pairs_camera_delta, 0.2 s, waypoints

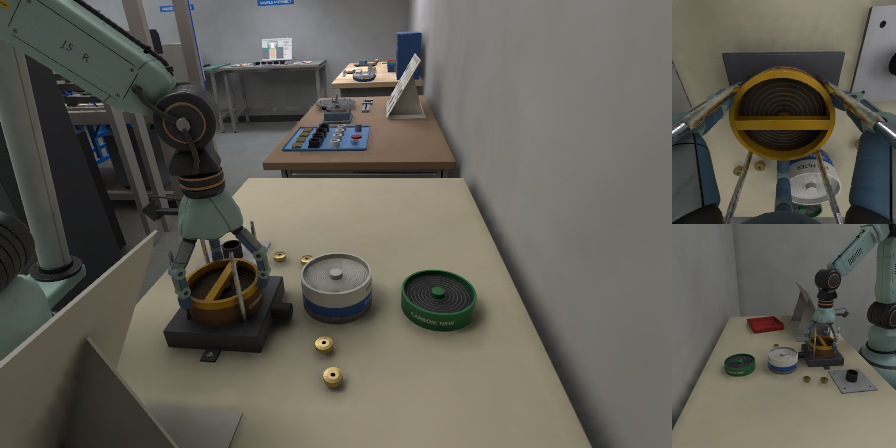R -180 85 600, 4 88 46, 61 -39 69, 114, tips 0 -67 147, 55 31 146, -56 31 147. Base. Camera 431, -5 -88 -47

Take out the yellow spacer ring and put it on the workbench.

position x=+0 y=-6 z=-3 rotation rx=+0.1 ry=+0.0 rz=+0.0 grip=-15 thumb thumb_x=+0 thumb_y=+12 thumb_z=+1 index index_x=-19 index_y=-10 index_z=+1 middle middle_x=+19 middle_y=-9 middle_z=+1 | base forward=+0 left=+0 turn_left=+0.0
